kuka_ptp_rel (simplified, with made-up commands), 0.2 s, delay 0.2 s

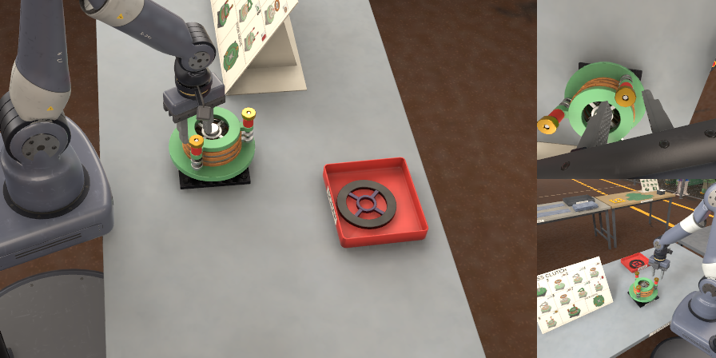R joints 4 18 117 0 44 80, 362 -21 968, 1 0 -100, -99 -11 -1, 42. Torso joints 541. Base. Camera -95 -1137 2277, 31 56 -77, 90 -44 5

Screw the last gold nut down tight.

PTP_REL {A1 -0.12, A2 1.72, A3 0.62, A4 -0.01, A5 -2.34, A6 0.13}
